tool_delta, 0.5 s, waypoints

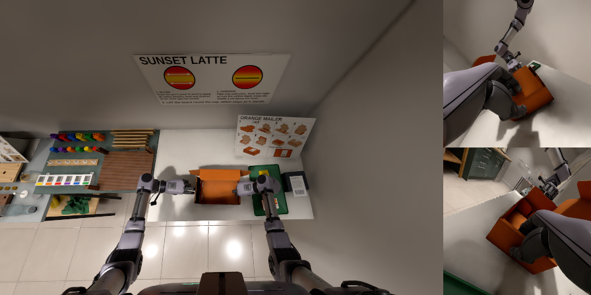R 104 937 77, -20 98 1, -97 -20 -9, 6, tips 16 36 124, 21 57 124, 5 57 124, -12 43 55, -28 41 51. L -177 878 80, 50 87 0, -87 50 1, 31, tips 15 -23 124, 23 -70 125, 5 -68 125, -11 -40 67, -27 -37 60. Base. Camera 976, 0 93 36, 100 0 0

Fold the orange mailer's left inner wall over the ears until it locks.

R505502510499503501494t500510497i500497499m500499499r500500501l500500500 L502451539520500500495t500498500i500501500m500500500r500500500 B500500500
